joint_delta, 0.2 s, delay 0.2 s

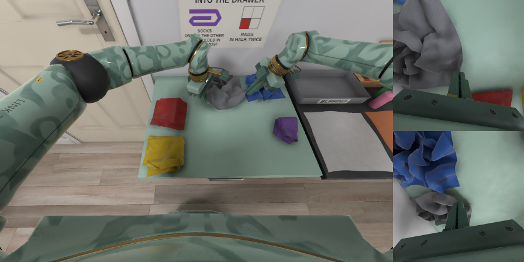R joints 97 40 -105 72 -85 68 -99, 608 -219 825, 6 41 -91, -97 -19 -15, 2. L joints 91 1 -97 56 -114 82 -88, 585 -32 805, 3 -16 -99, -87 48 -11, 2. Torso joints 254. Base. Head 0 60. Camera 169 0 1271, 50 0 -87, 0 -100 0

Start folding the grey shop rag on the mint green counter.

R536514482542480530596498 L497590565602503492644498 B500500500 E500500
